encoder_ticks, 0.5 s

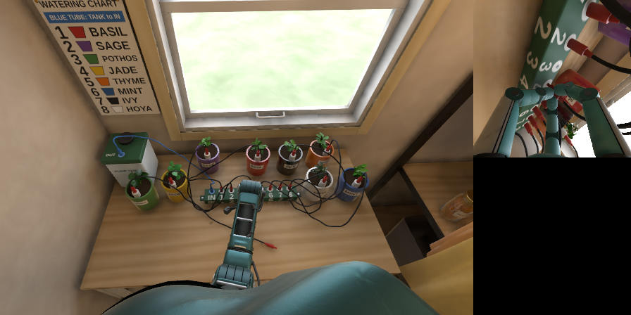R joints 51 16 77 0 -83 -5, 410 -397 56, 52 -55 -65, 47 -46 76, 3, tips 0 -6 145, 11 6 150, -10 6 150. Torso joints 729. Base. Head -40 52. Camera 87 -48 857, 48 -40 -78, -65 -76 0
2628,2225,2924,2044,1099,1990,3,0,-6,145,11,6,150,-10,6,150,729,0,0,2048,1591,2635

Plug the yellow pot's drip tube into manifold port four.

2628,2226,2909,2044,1108,1990,25,0,-6,145,-24,-13,118,25,-14,117,728,0,0,2048,1592,2635
